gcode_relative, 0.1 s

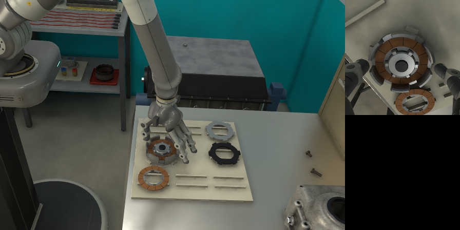R 530 -35 62, 1 -2 -100, 87 -50 2, 111, tips 0 -69 176, 30 105 171, 0 66 178, -30 105 171. Base. Camera 499 -885 873, 5 78 -63, 100 -1 7

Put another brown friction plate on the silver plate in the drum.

G91 G1 X4.4 Y2.2 Z7.8 A0.0 B-0.1 C1.5 S120.2
M100 (index) 0.0 2.8 -2.7
M100 (ring) 0.0 2.9 -2.3
